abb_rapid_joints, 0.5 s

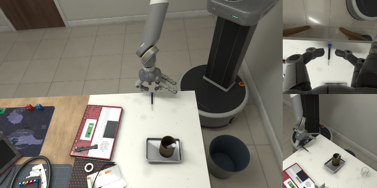R joints 16 57 16 91 -34 40 -133, 646 -45 42, 0 1 -100, -71 71 0, 30, tips 0 -28 158, 30 124 158, 0 25 160, -30 124 157. Torso joints 818. Camera 1093 479 927, -35 -49 -80, -72 68 -11
MoveAbsJ [16.3,57.2,16.1,91.4,-34.0,40.4,-133.2], vmax, fine, tool0;
g_MoveTo 30.0;
Set_thumb [0.0,-27.9,157.5];
Set_index [30.3,124.0,157.5];
Set_middle [0.0,25.3,159.7];
Set_ring [-30.3,124.2,157.3];
Set_torso [817.8];

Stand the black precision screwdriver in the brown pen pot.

MoveAbsJ [15.6,61.2,15.1,89.8,-34.4,37.5,-131.6], vmax, fine, tool0;
g_MoveTo 26.8;
Set_thumb [0.0,-25.6,157.1];
Set_index [30.3,125.4,156.1];
Set_middle [0.0,24.3,160.3];
Set_ring [-30.3,125.7,156.3];
